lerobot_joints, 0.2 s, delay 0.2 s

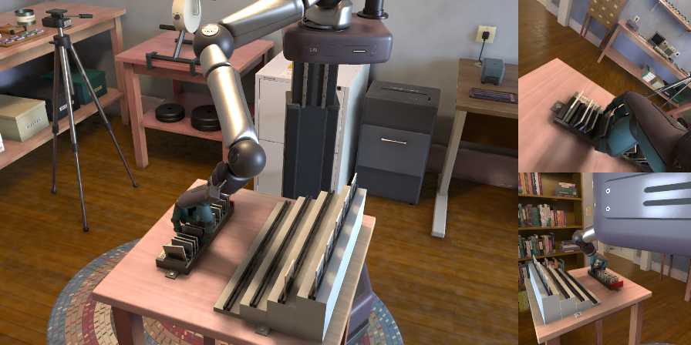R joints 58 109 71 69 45 -88 -44, 536 -307 38, 7 -5 -100, -33 -94 2, 29, tips 14 16 124, 15 77 125, 7 44 65, -10 41 58, -21 41 53. Torso joints 878. Base. Camera 1408 -150 720, -86 -1 -51, -2 100 2
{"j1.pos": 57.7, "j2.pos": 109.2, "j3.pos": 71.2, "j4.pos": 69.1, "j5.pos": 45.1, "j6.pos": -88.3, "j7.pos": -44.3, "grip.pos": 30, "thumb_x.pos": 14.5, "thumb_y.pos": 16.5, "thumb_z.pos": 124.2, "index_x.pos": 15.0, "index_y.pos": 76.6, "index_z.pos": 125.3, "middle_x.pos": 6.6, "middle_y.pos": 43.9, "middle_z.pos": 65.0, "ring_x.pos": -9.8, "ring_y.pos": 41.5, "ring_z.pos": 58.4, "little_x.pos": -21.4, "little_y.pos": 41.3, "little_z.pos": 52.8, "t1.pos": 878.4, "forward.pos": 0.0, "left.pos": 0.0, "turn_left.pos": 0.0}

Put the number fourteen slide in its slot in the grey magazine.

{"j1.pos": 57.6, "j2.pos": 109.3, "j3.pos": 71.1, "j4.pos": 68.8, "j5.pos": 45.1, "j6.pos": -88.2, "j7.pos": -44.3, "grip.pos": 14, "thumb_x.pos": 14.3, "thumb_y.pos": 19.1, "thumb_z.pos": 124.1, "index_x.pos": 15.5, "index_y.pos": 73.2, "index_z.pos": 125.3, "middle_x.pos": 6.6, "middle_y.pos": 43.9, "middle_z.pos": 64.9, "ring_x.pos": -9.9, "ring_y.pos": 41.6, "ring_z.pos": 58.4, "little_x.pos": -21.1, "little_y.pos": 41.3, "little_z.pos": 52.7, "t1.pos": 878.4, "forward.pos": 0.0, "left.pos": 0.0, "turn_left.pos": 0.0}
